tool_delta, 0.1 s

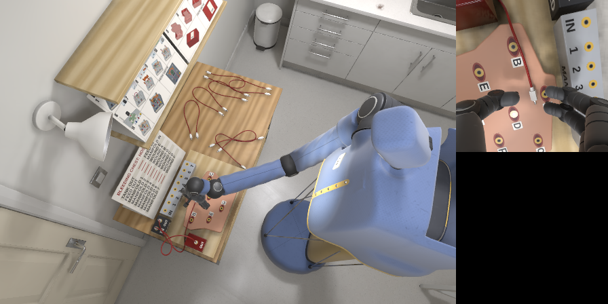R -177 1538 356, -9 100 -1, -78 -6 62, 42, tips 0 -33 158, 15 31 160, -15 32 160. Base. Camera 2438, 0 93 38, 100 0 0

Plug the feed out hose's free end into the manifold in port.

R500500504500499500501i500501501m500500501 B500500500
